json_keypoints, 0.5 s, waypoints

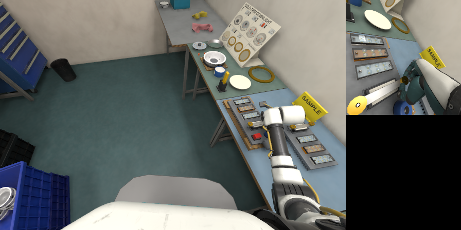R 505 -482 62, 1 0 -100, 83 -55 1, 9, tips 17 30 106, 18 63 108, 6 45 62, -10 43 56, -22 42 51. Base. Camera 65 0 709, 57 4 -82, 7 -100 0
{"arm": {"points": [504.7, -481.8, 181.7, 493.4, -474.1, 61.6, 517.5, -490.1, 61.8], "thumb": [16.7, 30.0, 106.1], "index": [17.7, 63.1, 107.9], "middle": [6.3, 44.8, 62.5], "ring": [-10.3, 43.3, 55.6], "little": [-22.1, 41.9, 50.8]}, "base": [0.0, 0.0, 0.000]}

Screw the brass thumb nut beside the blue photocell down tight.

{"arm": {"points": [505.6, -483.4, 181.8, 497.9, -476.8, 61.8, 512.9, -490.0, 61.8], "thumb": [18.2, 39.4, 101.9], "index": [19.8, 50.9, 102.1], "ring": [-10.4, 43.6, 55.3], "little": [-21.0, 40.2, 51.3]}, "base": [-0.2, -0.4, -0.001]}
